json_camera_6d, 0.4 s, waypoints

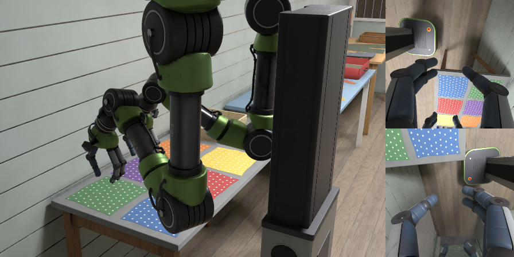R -163 79 1390, 1 94 35, 86 17 -47, 44, tips 0 -31 146, 12 30 146, -12 30 146. L -247 130 1250, 0 94 35, -87 -17 47, 44, tips 0 31 145, 12 -30 147, -12 -30 147. Base. Camera 897, -1 -94 -35
{"right": {"position": [-0.163, 0.079, 1.390], "rotation": [0.503, -0.303, 0.809, 0.864, 0.167, -0.474], "gripper": 0.044, "thumb": [0.000, -0.031, 0.146], "index": [0.012, 0.030, 0.146], "middle": [-0.012, 0.030, 0.146]}, "left": {"position": [-0.247, 0.130, 1.250], "rotation": [-0.497, 0.304, -0.813, -0.868, -0.169, 0.467], "gripper": 0.044, "thumb": [0.000, 0.031, 0.145], "index": [0.012, -0.030, 0.147], "middle": [-0.012, -0.030, 0.147]}, "base": [0.000, 0.000, 0.000]}

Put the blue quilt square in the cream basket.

{"right": {"position": [-0.163, 0.079, 1.391], "rotation": [0.503, -0.303, 0.810, 0.864, 0.167, -0.474], "gripper": 0.045, "thumb": [0.000, -0.032, 0.146], "index": [0.012, 0.031, 0.147], "middle": [-0.012, 0.031, 0.147]}, "left": {"position": [-0.246, 0.130, 1.251], "rotation": [-0.497, 0.304, -0.813, -0.868, -0.169, 0.467], "gripper": 0.045, "thumb": [0.000, 0.032, 0.146], "index": [0.012, -0.030, 0.147], "middle": [-0.012, -0.030, 0.147]}, "base": [0.023, -0.115, 0.004]}
